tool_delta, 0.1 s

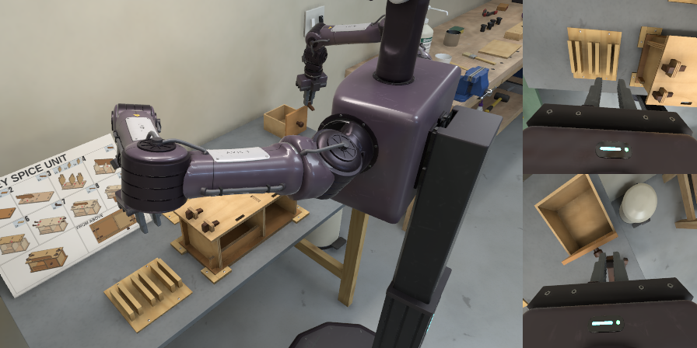R 177 749 1488, -7 98 16, 93 1 37, 11. L -279 689 724, 0 100 0, 72 0 69, 26. Base. Camera 901, -1 60 80, 100 1 0

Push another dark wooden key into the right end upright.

R501495500499500500489 L503495503499500500500 B501501500
